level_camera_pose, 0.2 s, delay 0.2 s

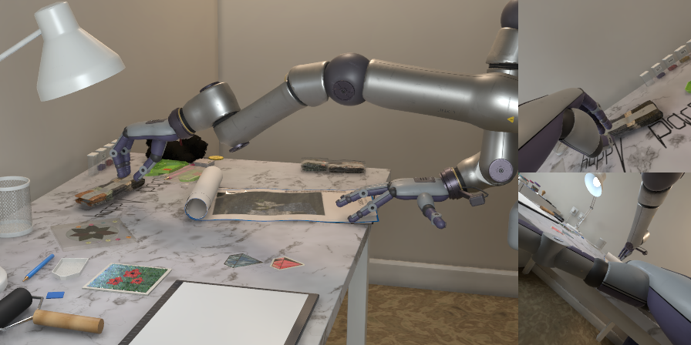R 249 569 1619, -47 88 3, -88 -47 6, 106, tips 134 1 35, 30 126 133, 5 158 122, -21 151 116. L -267 481 1759, -37 93 8, 91 38 -18, 10, tips 17 -38 137, 24 -64 138, 5 -65 138, -13 -66 134. Camera 1284, 0 26 96, 100 0 0
R562642655453588503412453506106t500500500i500500500m500500500r500500500 L433620690463593508591538482010t500500500i500500500m500500500r500500500

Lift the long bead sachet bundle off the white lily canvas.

R563644655456590503411455506106i499489505 L433620690463593508591538482002t501489497i500498500m500498500r500498500
